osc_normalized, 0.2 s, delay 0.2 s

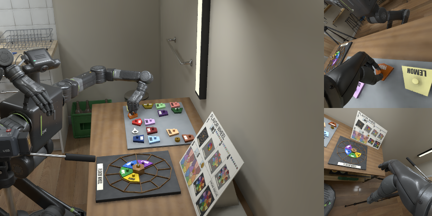R 265 -273 394, -1 1 -100, 100 0 -1, 96, tips 15 -12 123, 21 106 124, 4 106 125, -13 107 122, -28 104 102. L 362 476 38, 0 0 -100, 44 90 0, 2, tips 15 -34 125, 16 -60 126, 6 -44 75, -10 -40 66, -21 -39 59. Base. Camera 1083 -1360 997, -26 87 -43, 96 28 -1

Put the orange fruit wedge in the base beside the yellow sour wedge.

[0.000, 0.000, 0.000, 0.000, 0.000, 0.000, -1.00, 0.000, 0.000, 0.000, 0.000, 0.000, 0.000, 0.000, 0.000, 0.000, 0.000, 0.000, 0.000, 0.000, 0.000, 0.000, -0.004, -0.005, 0.028, 0.000, 0.000, 0.000, 1.00, 0.001, -0.037, -0.013, 0.007, 0.035, -0.013, 0.000, 0.005, -0.016, 0.000, 0.000, -0.013, 0.003, 0.000, -0.009, 0.000, 0.000, 0.000]
